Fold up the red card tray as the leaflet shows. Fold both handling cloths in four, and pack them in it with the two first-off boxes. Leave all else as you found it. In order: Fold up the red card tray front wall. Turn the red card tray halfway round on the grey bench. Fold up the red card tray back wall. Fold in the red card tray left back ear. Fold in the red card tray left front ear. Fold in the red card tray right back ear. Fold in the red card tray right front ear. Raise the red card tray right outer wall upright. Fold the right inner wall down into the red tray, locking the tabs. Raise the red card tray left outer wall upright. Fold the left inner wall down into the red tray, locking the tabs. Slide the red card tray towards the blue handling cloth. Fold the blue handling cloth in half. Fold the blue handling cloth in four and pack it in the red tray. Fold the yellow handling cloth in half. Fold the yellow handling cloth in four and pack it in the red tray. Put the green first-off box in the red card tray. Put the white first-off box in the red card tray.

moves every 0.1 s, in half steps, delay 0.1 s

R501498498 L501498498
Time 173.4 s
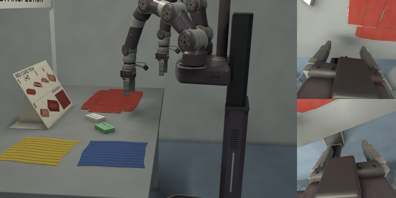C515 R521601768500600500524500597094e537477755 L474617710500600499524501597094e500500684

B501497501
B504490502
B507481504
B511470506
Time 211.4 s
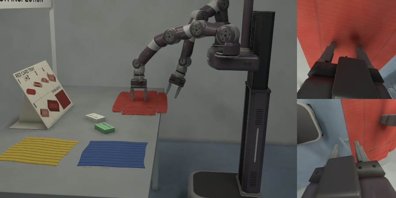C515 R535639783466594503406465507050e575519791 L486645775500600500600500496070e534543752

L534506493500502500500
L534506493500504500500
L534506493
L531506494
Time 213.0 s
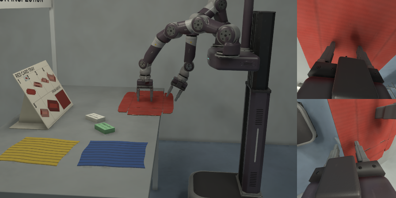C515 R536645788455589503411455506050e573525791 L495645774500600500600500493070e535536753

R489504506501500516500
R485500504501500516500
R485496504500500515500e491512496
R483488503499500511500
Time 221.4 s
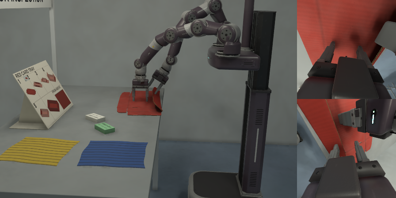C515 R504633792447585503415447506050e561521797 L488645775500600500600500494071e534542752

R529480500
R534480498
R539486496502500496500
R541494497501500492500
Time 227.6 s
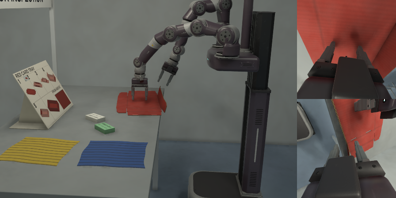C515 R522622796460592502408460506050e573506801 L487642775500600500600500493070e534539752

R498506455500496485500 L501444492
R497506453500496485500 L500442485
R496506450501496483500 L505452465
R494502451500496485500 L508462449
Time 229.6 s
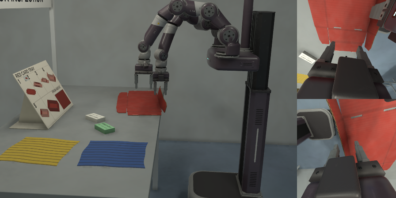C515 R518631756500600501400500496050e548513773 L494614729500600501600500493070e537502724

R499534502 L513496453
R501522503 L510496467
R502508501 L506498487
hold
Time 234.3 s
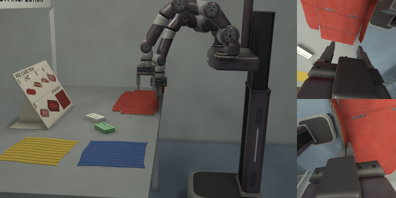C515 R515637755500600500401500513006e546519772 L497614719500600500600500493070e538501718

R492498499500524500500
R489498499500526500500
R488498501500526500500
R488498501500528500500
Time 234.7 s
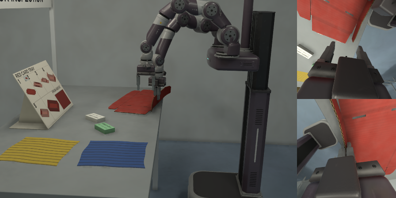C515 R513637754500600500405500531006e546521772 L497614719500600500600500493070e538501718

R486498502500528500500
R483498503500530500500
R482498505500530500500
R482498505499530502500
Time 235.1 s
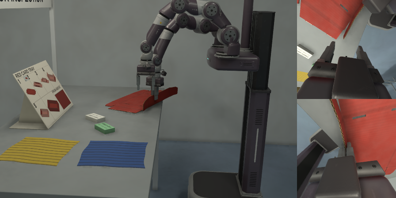C515 R509637754501600500414501551006e545522773 L497614719500600500600500493070e538501718

R481498507499530502500
R479498508500532500500
R476498509500532500500
R475498511500532500500
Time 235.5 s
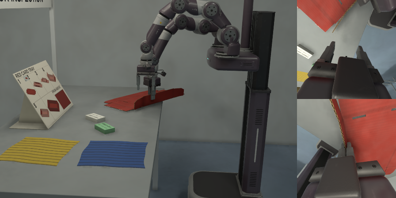C515 R505637755500600500428500569006e543525775 L497614719500600500600500493070e538500718

R476498513498534499500
R474498514496534500500
R472498518496534498500
R472498518496534498500
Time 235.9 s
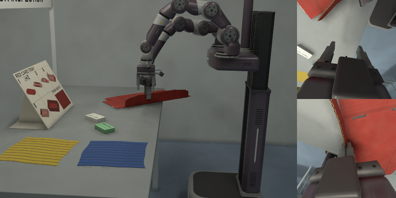C515 R499637757501600499448502585006e542528778 L497614719500600500600500493070e538500718

R473498521494536499500
R475498521494536499500
R472498522494536499500
R474500523494536499500
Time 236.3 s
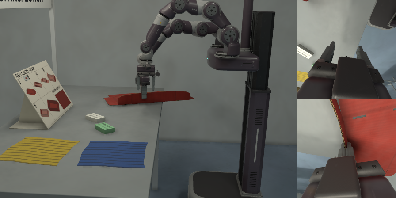C515 R492637762502600495472505596006e539532782 L497614719500600500600500493070e538500718

R473498525493536501500
R475498526495536502500
R475498526495536502500
R478498525493536501500
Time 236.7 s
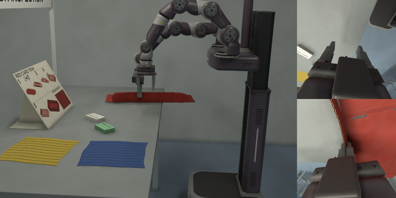C515 R486637767500600491499509600006e537535787 L497614719500600500600500493070e538500718

R477498527493536501500
R479498526495536502500
R480498528494536504500
R483498527494536504500
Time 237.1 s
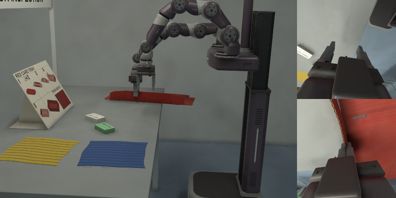C515 R481637772497599487526514596006e536537792 L497614719500600500600500493070e538500718

R486498526495534502500
R487498525496534505500
R488498525496534505500
R491498524496534505500
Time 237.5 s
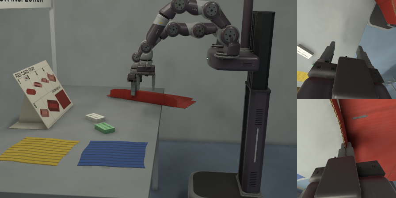C515 R477637777491598485550518585006e535536796 L497614719500600500600500493070e538500718

R492498523496534505500
R494498523497534503500
R496498523497532503500
R497498521498532504500
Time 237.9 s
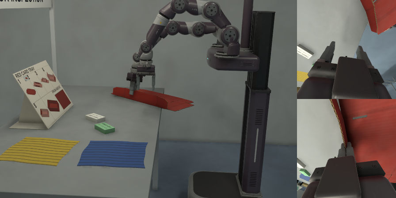C515 R475637782485598485569521569006e535534799 L497614719500600500600500493070e538500718

R498498519500532500500
R499496517500532500500
R501496516500532500500
R504498515500528500500
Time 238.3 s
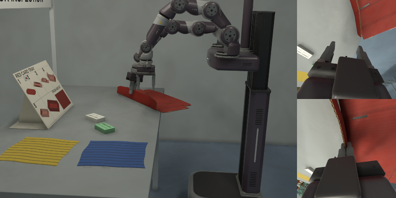C515 R474637787481598488584522550006e535533800 L497614719500600500600500493070e538500718

R505498513502528501500
R506498511501528503500
R506498511499526502500
R506498511500526500500
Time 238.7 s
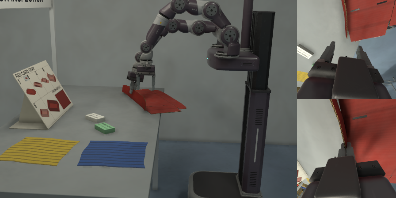C515 R474637789479597493592522531006e535531800 L497614719500600500600500493070e538500718

R508498510500526500500
R509500509500524500500
R510504507500522500500
R511502505500520500500
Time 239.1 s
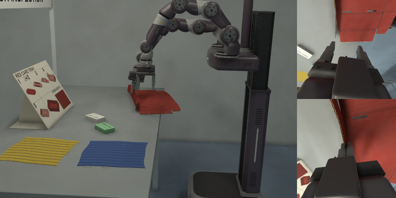C515 R476637792478598497597522513006e535530800 L497614719500600500600500493070e538500718

R511500505500520500500
R509500504499520502500
R509500504499518502500
R507500503500512500500
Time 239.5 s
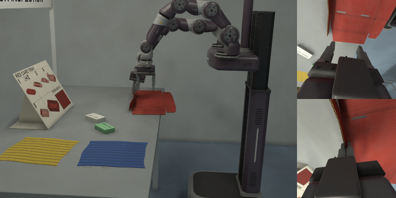C515 R477637792478597500597522498006e536529799 L497614719500600500600500493070e538500718

hold
hold
R488500503500500496500
R474500504501500494500
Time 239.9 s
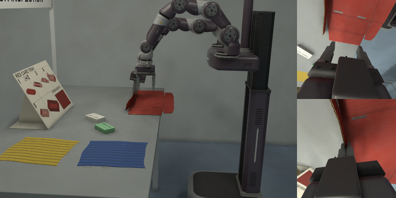C515 R478638793478597501597522494006e536528799 L497614719500600500600500493070e538500718

R479500502500500496500
hold
hold
hold
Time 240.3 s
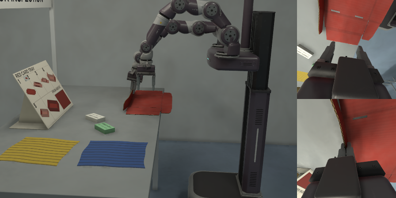C515 R474637793482598502598518493006e535533799 L497614719500600500600500493070e538501718

R497482501499500502540
R496464500499500502540
R496452500499500502526
R499452502500498500500
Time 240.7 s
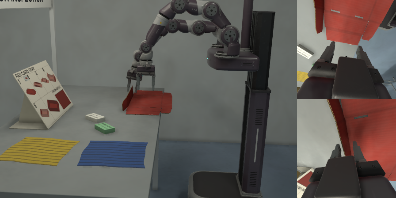C515 R474634793482598501598519493046e535530799 L496614719501600500600499493070e538501718

R503456503502494501500
R506468505502488501500
R512480508504482500500
R518488508504476500500
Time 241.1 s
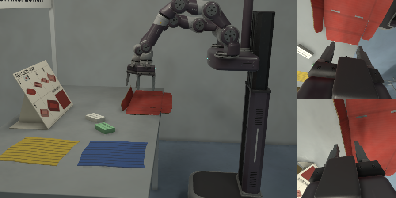C515 R474626794481598501598519498050e536522800 L497614719500600500600500493070e538500718

R522492510504472500500
R524494511504472500500
R524494511507472499500
R524494511507470499500
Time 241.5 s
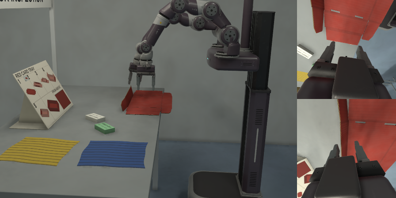C515 R477624796480598501597519517050e537518801 L497614719500600500600500493070e538500718

R524494511506470501500
R525494512506470501500
R525496512507468499500
R525494512507466499500
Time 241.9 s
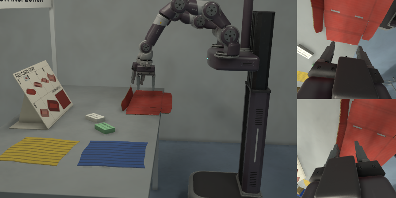C515 R482623798480598502590518539050e539513802 L497614719500600500600500493070e538500718

R525494512507466499500
R527494512507466499500
R528494511507466499500
R528494511507466499500
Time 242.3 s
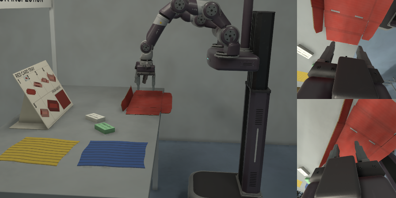C515 R487622800480598502577515562050e540509803 L497614719500600500600500493070e538500718

R527494512506466501500
R529494513507464499500
R529494513507464499500
R531496510507464499500
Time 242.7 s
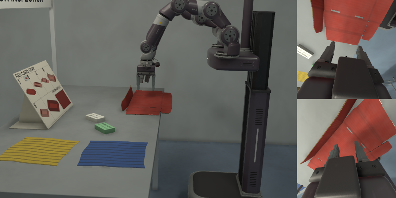C515 R493621803479598502558511581050e542505805 L497614719500600500600500493070e538500718

R532498506509464500500 L501500512
R532500502509464500500 L501504522
R532500502508464501500 L500506529
R534502502508464501500 L501506531
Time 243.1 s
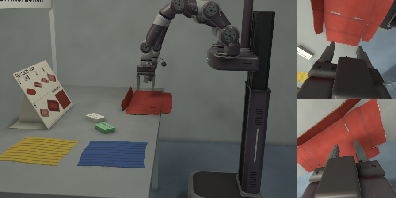C515 R499621804479598502534505594050e543502805 L496614721501600500600499493070e538501720

R535502501509464500500 L499506535
R535502501509464500500 L499508537
R536502499508462501500 L500508538
R538502500510462502500 L500508539
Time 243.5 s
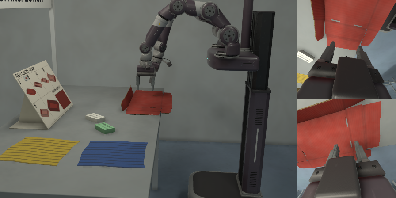C515 R506621805478598502508499600050e546501805 L496616728501600500600499493070e537503724

R539504500511464501500 L499508541
R541504501509464500500 L501510542
R539504502509464500500 L500510544
R537504501509464500500 L497510545
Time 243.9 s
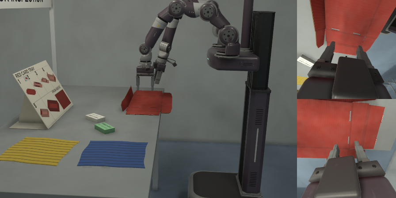C515 R513622805476597503480492598050e554502805 L496619737501600500600499493070e537506729

R538504500509464500500 L499510546
R536504499509464500500 L498510548
R534504498509464500500 L499510546
R532504497508466501500 L499510546
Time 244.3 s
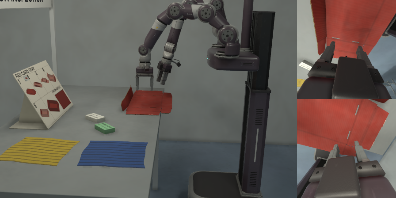C515 R520623805475597502455486588050e562503806 L495621747501600500600499493070e536509736

R530506492508466501500 L499512546
R528510486510466502500 L499514546501500503500
R526510486510468502500e519514491 L500516544
R525510485510468502500e520512489 L500518544e500512515
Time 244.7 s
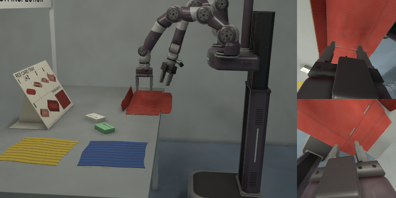C515 R526624803473596502434480572050e570505805 L494624757500600499600500493070e536513741

R525512483511468501500e510508493 L496518542e497528525
R523510484510468502500 L497520540
R525510485510470502500 L498518539
R523508484510470502500e532516493 L499518537e500514513
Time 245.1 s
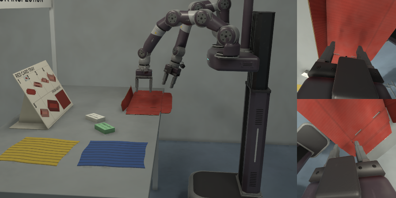C515 R531627800471596503420474553050e573507803 L493629766500600499600500493070e536519747

R522510486510472502500 L501522531
R522510486508472501500e507508490 L502526525
R520510485508472501500e494502489 L499528517
R518508484507474503500e496502489 L498530510
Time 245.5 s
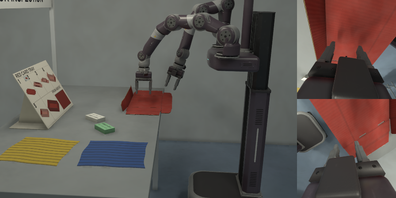C515 R535629797469595503411469533050e578510801 L493634773500600499600500493070e535525752

R520508485507476503500e501504489 L500532504
R519508487506478501500e498504490 L502528501
R517514488505480502500e494510489 L503526499
R515520487505484504500 L503526499
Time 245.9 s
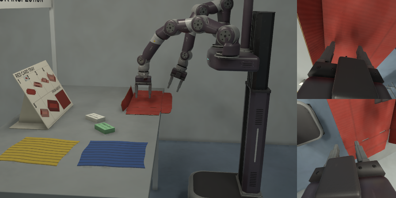C515 R539632794467594503407467515050e578511798 L492641774500600500600500493070e535532753

R510528487504492506500 L500526500
R507530490502496505500 L501526498
R507520494e482518487 L501516498e503524499
Re487504494 Le505518498
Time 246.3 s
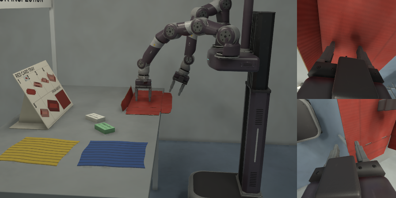C515 R541637792463593503407463506050e576516795 L492645774500600500600500493071e534537753

hold
hold
hold
hold
R496500498
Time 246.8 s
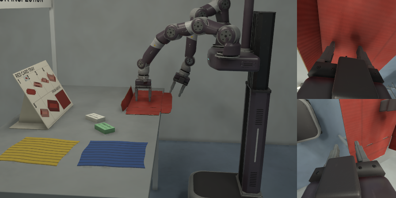C515 R541638792463593503407463506050e575517794 L492645774500600500600500493071e535538752

hold
hold
hold
R488510497500500509500
R476524496501500516500
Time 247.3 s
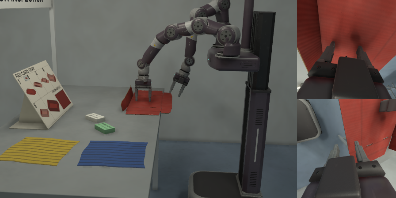C515 R541638791463593503407463506050e574517794 L492645774500600500600500493071e535538752

R474532495502500521500e476544480
R474530495501500522500
R473522496501500522500
R474514499502500521500e487534490
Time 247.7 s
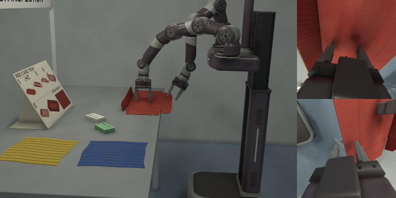C515 R536644790451587504413451506050e571525791 L492645774500600500600500493071e535538752

R476504500500500513500e482518492 Le500508500
R478496501501500507500e483504499
R484484501e496490505
R493476501e509480509
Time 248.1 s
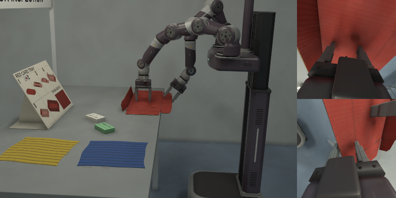C515 R530646790442581504419442506050e568530790 L492645774500600500600500493071e535538753

R493470501499500502500
R491468500
R489466499
R486464498
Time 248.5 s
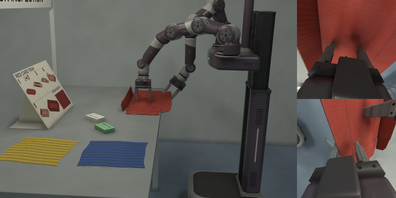C515 R530640791442581504419442506051e570525791 L492645775500600500600500494070e535538753

R483464499
R480466500
R478468499
R476470500
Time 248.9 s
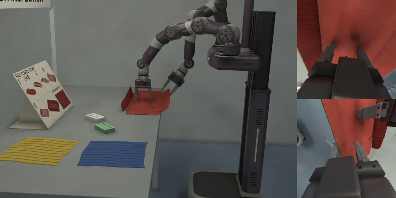C515 R527634791442581504419442505051e571519792 L492645775500600500600500494070e535538753

R471474500500500500500 L503516497
R470478499499500497500
R465482499499500497500
R461486500499500497500
